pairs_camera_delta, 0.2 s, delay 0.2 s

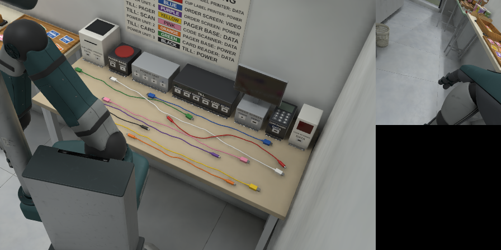R -633 106 1343, -14 86 50, -65 -46 60, 96, tips 15 -12 123, 21 106 124, 4 106 125. Base. Camera 2039, 6 -67 -74

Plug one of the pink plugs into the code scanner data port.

position x=+0 y=+1 z=-1 rotation rx=+0.1 ry=+0.0 rz=+0.0 thumb thumb_x=+0 thumb_y=+0 thumb_z=+0 | base forward=+5 left=+0 turn_left=-1.0
